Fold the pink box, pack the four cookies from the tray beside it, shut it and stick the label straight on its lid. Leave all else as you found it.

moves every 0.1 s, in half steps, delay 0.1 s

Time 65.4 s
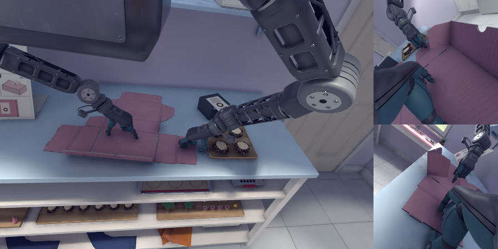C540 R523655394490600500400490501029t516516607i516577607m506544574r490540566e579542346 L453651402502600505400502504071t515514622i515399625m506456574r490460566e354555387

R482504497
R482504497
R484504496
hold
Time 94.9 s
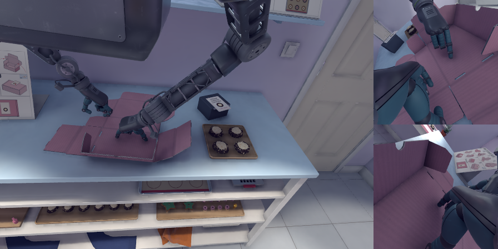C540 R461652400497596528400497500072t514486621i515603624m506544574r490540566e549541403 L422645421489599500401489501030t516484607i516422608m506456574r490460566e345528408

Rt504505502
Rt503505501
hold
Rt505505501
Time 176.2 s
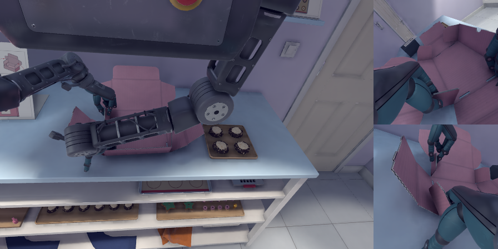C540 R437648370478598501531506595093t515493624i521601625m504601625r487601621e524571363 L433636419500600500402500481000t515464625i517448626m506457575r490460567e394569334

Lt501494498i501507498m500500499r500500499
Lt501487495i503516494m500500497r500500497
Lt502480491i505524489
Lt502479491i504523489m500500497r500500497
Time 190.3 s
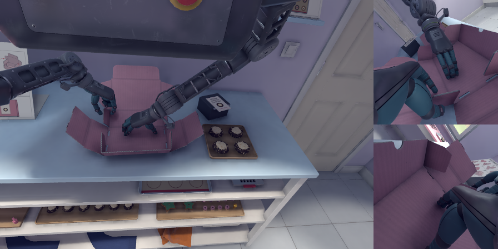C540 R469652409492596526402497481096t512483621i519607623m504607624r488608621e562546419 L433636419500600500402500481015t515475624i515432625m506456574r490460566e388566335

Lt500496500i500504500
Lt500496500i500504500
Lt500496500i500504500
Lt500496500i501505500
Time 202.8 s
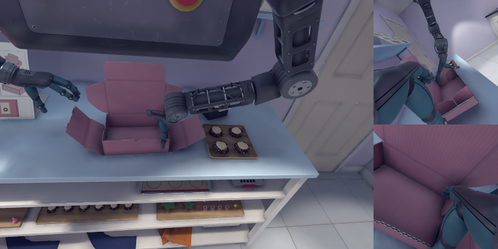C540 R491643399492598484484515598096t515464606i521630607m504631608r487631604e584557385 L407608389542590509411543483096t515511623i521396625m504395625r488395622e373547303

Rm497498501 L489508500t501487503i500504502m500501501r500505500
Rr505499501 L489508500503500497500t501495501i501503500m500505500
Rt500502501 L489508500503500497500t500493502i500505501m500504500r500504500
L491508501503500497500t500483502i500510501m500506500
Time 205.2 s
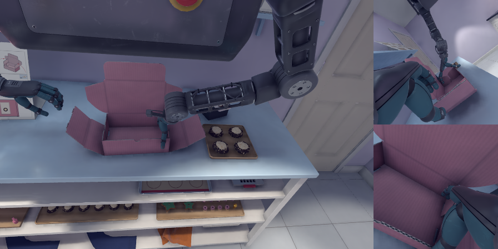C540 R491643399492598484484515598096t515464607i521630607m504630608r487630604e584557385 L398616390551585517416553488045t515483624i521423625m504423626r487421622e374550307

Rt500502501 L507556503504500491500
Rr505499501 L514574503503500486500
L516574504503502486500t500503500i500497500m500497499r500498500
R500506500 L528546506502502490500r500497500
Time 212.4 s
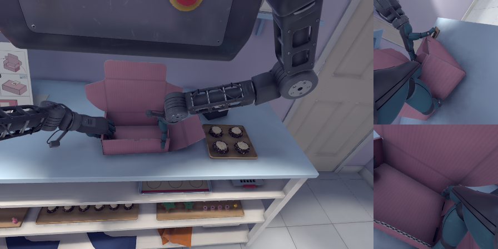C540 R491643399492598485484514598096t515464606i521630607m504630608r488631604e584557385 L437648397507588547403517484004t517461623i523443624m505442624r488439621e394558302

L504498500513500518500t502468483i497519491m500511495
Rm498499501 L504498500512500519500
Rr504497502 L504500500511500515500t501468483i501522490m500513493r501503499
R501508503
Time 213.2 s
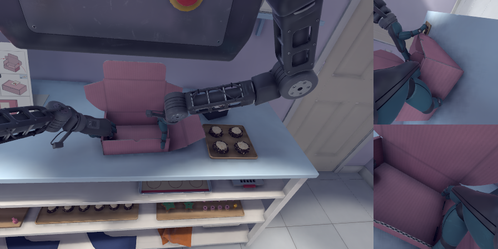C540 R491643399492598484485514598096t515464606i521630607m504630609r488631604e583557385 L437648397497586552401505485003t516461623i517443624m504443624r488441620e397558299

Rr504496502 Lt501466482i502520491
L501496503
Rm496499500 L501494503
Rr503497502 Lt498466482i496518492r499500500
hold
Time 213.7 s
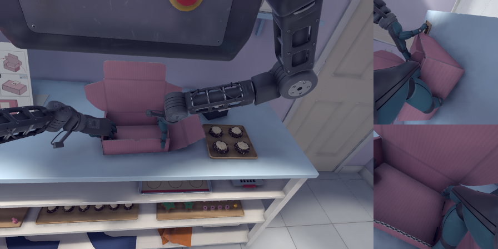C540 R491643399492598484484515598096t515464606i521630607m504630609r488631604e583557385 L437647397497585553401506485003t519462624i525444625m504443624r488442620e397558299

hold
L501496498517502500500t496470485i496516493
L501494498529500502500t494475488i496513494m501509495r500501500
L501500498529500502500t493478491i497511496m501508496
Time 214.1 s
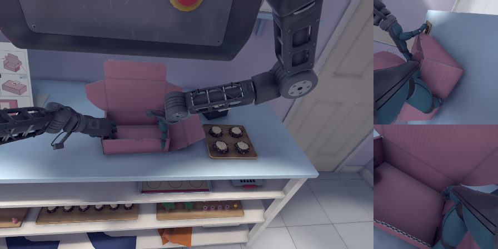C540 R491643399492598484484514598096t515464606i521630607m504630608r487631604e584557385 L437647397496581559401506485004t518462624i523444625m504443624r487441620e396557298

Rm497499500 L501504503523502502500t492481492i498509496m501507496
L502508505516502502500t493482493i499508497m500506497
Rr505497502 L503512503t494483493i499506497m500505497r500500501
L503512503t500482493i498507497m499503499
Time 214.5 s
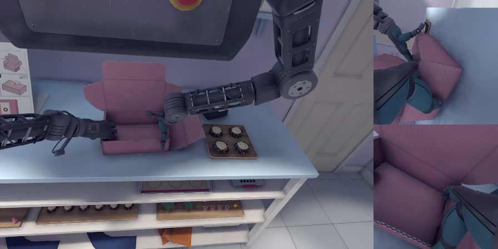C540 R491643399492598485484514598096t515464606i521630607m504630608r487631604e583557385 L438647397495576565401505486005t517464624i522444625m505444623r487442620e396556298

L502512501t500487495i499505498m500501500
Lt499495499i500502500r500500499
Rm497500501 Lt497501500i501498500m501498500r500499499
L503516497t496502500i501498500m500497500r500500499
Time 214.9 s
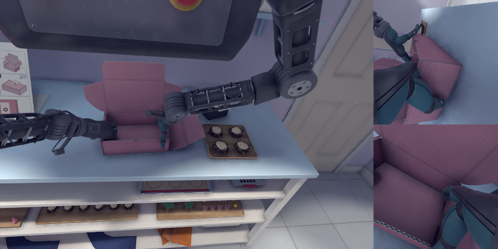C540 R491643399492598483484515598096t515464606i521630607m504630608r487631605e583557385 L438647398494574567401502488007t520466625i522444625m505444624r487442620e395556298

Rr505497502
Lm500501500
Lt499501499i500498500m500499500r500499500
Rr505497501
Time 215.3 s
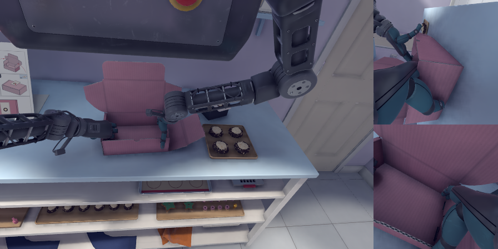C540 R490644399492598483484516597096t515464606i521630607m504630609r487630605e583557385 L438647398495576565401506486011t517468625i522442624m505442624r487442620e396557298

L502514494m500499500
Rm497500499
Rr506498501 L502516494
L501518496
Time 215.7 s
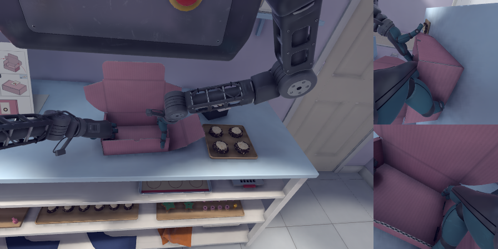C540 R490644399492598482484516597096t515464606i521630607m504630609r487630605e583557385 L438647398496576565401507486013t517469624i522441624m505441624r487441620e396557298

Rm496501499r506498500 L501520496
hold
L500520494t500498500
hold
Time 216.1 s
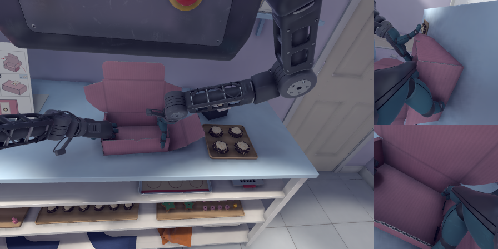C540 R491644399492598482484517597096t515464606i521630607m504630608r487630604e583557385 L438647399495575566401504488014t517470624i522441624m505441624r487441620e396557299

Rm496501499r506499501
Rt499504502 Lt499498500
Rm496502499 L500516494t498501501i500496501m500496501r500496501
L501500498t497502500i499495501m500495501r500495501
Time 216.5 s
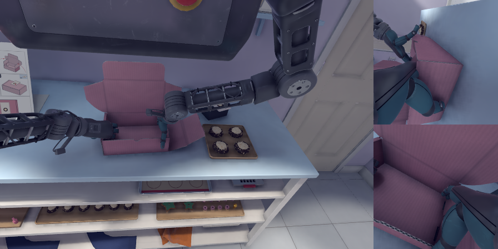C540 R491644399492598482484517597096t515463605i521630607m504630608r487631605e583557385 L438647399495574567401502490014t517470625i522440625m505441624r487440620e395557299

Rt499504503 L500492500498490489500t497505500i499493501m500492501r500493501
Rr506498500 L500490500495492492500r500495501
L501488503496500499500t500505500i500494500m499494501r500494501
Rm495500500 L500490500493500502500e489496502
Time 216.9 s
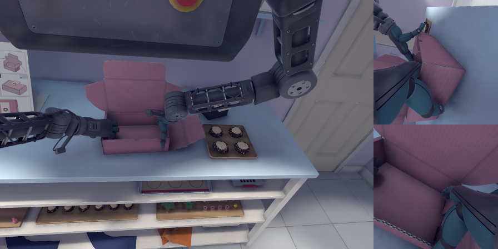C540 R491643399492598483485516598096t515464606i521630607m504631608r487631604e583557385 L438646398495578562401506485027t514474625i521433626m504433625r487432622e395556298

L499492497491498501500t501505500i500495500m500494500r500494500e493496502
R501504498502500501500 L499492497489498500500i500496500m500496500
Rm496499500 L501494498485498499500t500506500i500495500m500494500r500494500
L500498500483498500500
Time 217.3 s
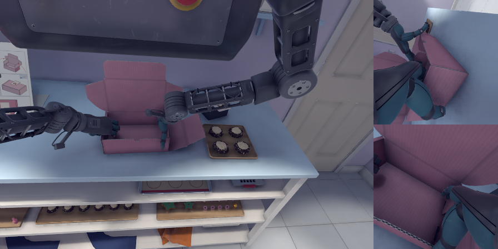C540 R491643399493598483485516598096t515464606i521630607m504631608r487631604e583557385 L438644398494583556402505483038t515479625i521427626m504427625r487426622e395556298

L501502503482498502500t500506500i500495500m500495500r500495500
L500502504482498502500
Rm496499500 L503502503482498502500t500505500i500494500m500495500r500495500
L501502503480498501500
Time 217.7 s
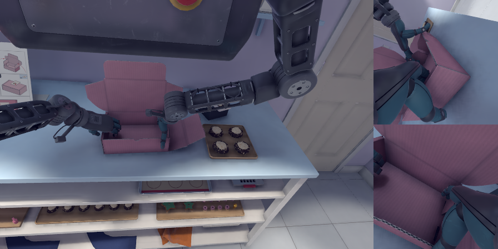C540 R491643399493598483485516598096t515464606i521630607m504631608r487631604e583557385 L438645398493589545402502481049t515485625i521421626m504421625r487421622e400558299

L501502503481498499500t500505500i500494500m500494500r500494500
Rm496499501 L500502504483498500500m500496500r500496500
Rr506499501 L501502503482498502500t500506500i500495500m500495500r500495500
L503504503482498502500
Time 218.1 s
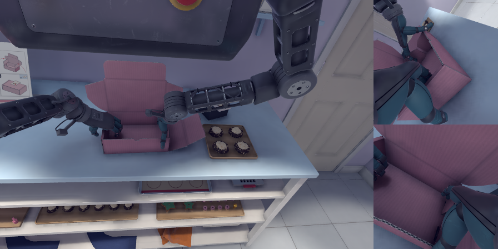C540 R491643399493598483485516598096t515464606i521630607m504631608r487631604e583557385 L438645398492594533402499480060t515490625i521415626m504415625r487415622e403561302

Rt500502502 L501502503482498502500t500506500i500495500m500495500r500495500
L501502503482498502500
L502506501485498501500
R501504498 L502514501
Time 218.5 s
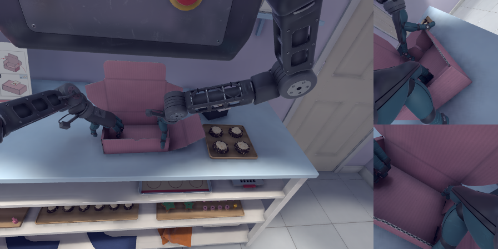C540 R491643399493598483485516598096t515464607i521630607m504630608r487631605e583557385 L438646398490597522402495479070t515496625i521411626m504411625r487410622e405563306

Rm497499500 L501520498
L500520500
Rt499502501 L500514500
L500510500
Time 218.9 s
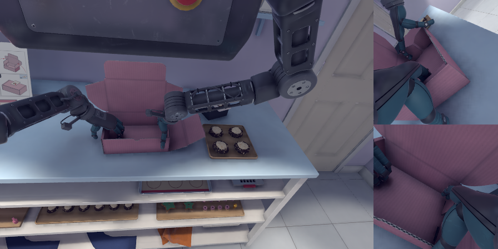C540 R491644399493598482485516597096t515464607i521630607m504630608r487631605e583557385 L439649398491597521402496479071t515496625i521411625m504411625r487410622e405564307

hold
Rm497500500
Rr507499499 Li499499500
R500500500506500502500m497501500
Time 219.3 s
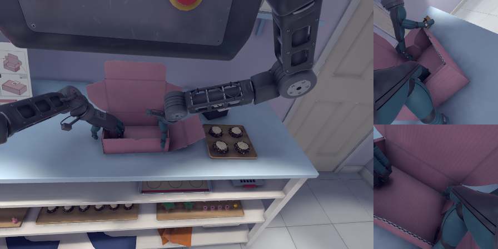C540 R491644399493598482485517597096t515464606i521630607m504630608r487630605e583557385 L439649398492597521402496479070t515496625i521411625m504411625r487410622e405564307

R501492503516502504500
R500480504528506504500r507500499 Li500498500
R502468501541506505500
R501460496545504506500i500499500m498499500r503496504e506504472
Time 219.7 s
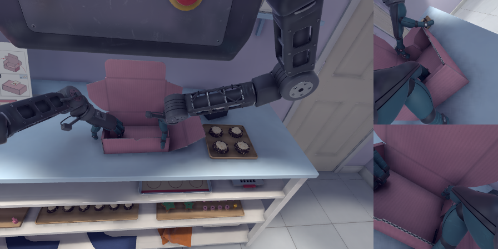C540 R491641400490599496488502599096t515465607i521630607m504630609r489629605e584558382 L439649398492597521402496479071t515496625i521410625m504411625r487410622e405564307

R507456494532496506500t500504503i500496502m499498501r500495505e518492487
R512454496515488506500r498496504e531478503
R515456499503482503500t500504503i500497502m501498501e540468513
R515460499497480503500t500504503i500498502m501498501r498499501e540464517
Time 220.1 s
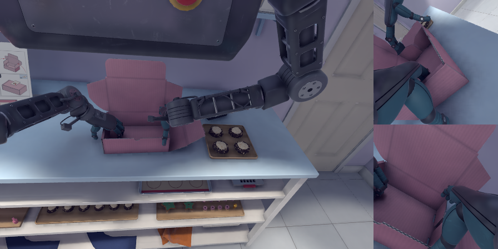C540 R493631399486599509482488598096t515469610i521626609m504628610r488625609e589554381 L439649398492597521402496479071t515496625i521410625m504411625r487410622e405564307

R515462499495480502500t500501502i500499502m500496504r499497502e538460519
R516464502493478502500t500501502i500493507r500495504
R519466501493476502500t500501502i500497503m500496504
R519470505494474504500t500505504i500495504m500495504r500496503
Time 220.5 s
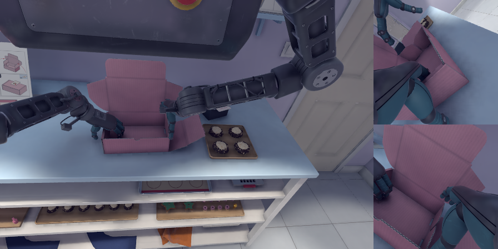C540 R496624399484599503467492594096t515471613i521621615m504624614r488621613e597545385 L439649398492597521402496479071t515496625i521410625m504411625r487410622e405564307

R521474506496470505500i500494504m500495504r500496503
R522476508496468505500t500504503i500495504m500495504r500495503 Li501500500
R524480509496466505500t500507504i500495504m500495504r500495503
R524482509496464505500i500495503m500495503r500495503
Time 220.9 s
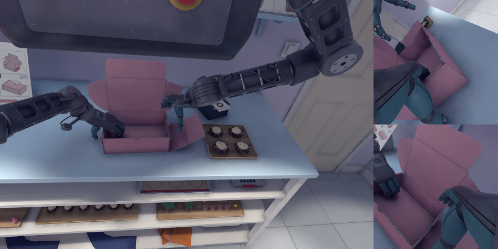C540 R500619400481598496447493585096t515477617i521616618m504618619r488615616e605534388 L439649398492597521402496479071t515496625i521410625m504411625r487410622e405564307

R526484510496462505500t500507504i500494504m500494504r500496503
R526484510496462505500i500493504m500494503r500496503
R528486511499462504500t500506503i500494503m500495503r500496503
R528488511500462504500t500506503i500493503m500494503r500495502
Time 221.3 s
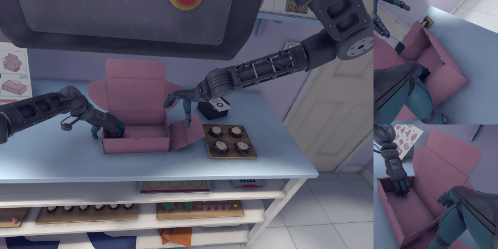C540 R505616402480597489427492568096t515484621i521608623m504611623r488610620e610523390 L439649398492597521402496479071t515496625i521410625m504411625r487410622e405564307

R528488511500462504500m500495502r500495501
R527488512502464505500t500505501i500496501m500495501r500494501 Li500500501
R527490512503466508500t500503501i500497501m500495500r500495500
R528494511503466508500i500495500m500494500r500494500
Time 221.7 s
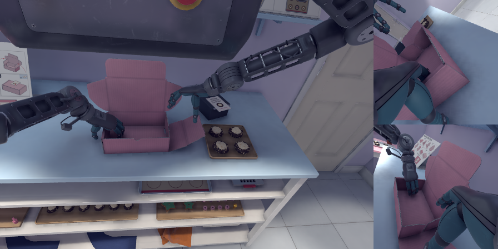C540 R511614404479597486412488547096t515491624i521603625m504604625r488603622e613514392 L439649398492597521402496479071t515496625i521411626m504411625r487410622e405564307

R527494512504468506500m500494500
R527494514506468507500t500506501i500495500m500494501r500495500
R529498513505470508500i500497500
R531500514507470509500t500505500i500495500m500495500r500495500 Li500499500
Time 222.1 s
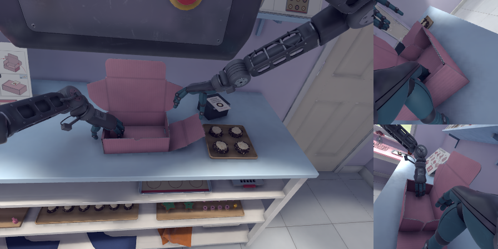C540 R516613406477596485405481526086t515496625i521597625m504597626r488597621e611506400 L439649398492597521402496479071t515496625i521411626m504411625r487410622e405564307

R533502515507470511500t500503500m500496500e493482519
R533504515507472511500t500503500i500495500m500496500r500495500e500490504
R536506513507474511500t500504500m500496500r500496500e501502496
R536506513509476510500t500508500i500494500m500495500r500495500e504506491 Li500499499
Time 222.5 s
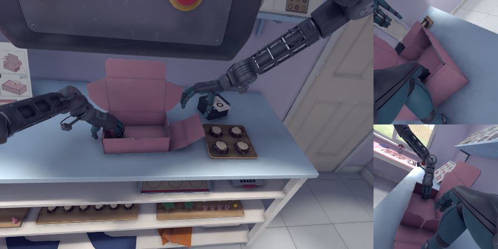C540 R523613409472595485404472506077t515500625i521591625m504592626r488592621e611503402 L439649398492597521402496479071t515496625i521410626m504411625r487410622e405564307

R539510515511478511500t500503500m500495500r500496500e506512485
R539514515512482509500t500503500i500495500m500495500r500495500e507514481
R541518516512486509500t500503500i501497500m500495500r500496500e506514483 Li501500500
R543520516512488507500t500507500i501495500m500495500r500495500e506512483
